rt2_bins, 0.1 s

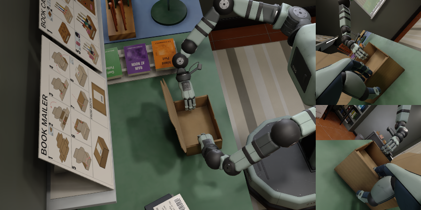R 536 -113 34, 0 19 -98, 1 98 19, 27, tips 14 19 104, 19 59 105, 4 59 105, -11 59 102. L 532 131 81, 1 -22 -98, 1 98 -22, 34, tips 12 -16 105, 18 -62 105, 4 -63 105, -11 -63 102. Base. Camera 802 930 1653, -6 -55 -83, -97 21 -7

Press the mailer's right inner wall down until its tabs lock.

0 128 128 133 125 127 128 148 128 130 128 128 128 128 128 128 128 128 128 128 128 128 128 128 128 128 139 128 128 128 128 128 128 128 128 128 128 128 128 128 128 128
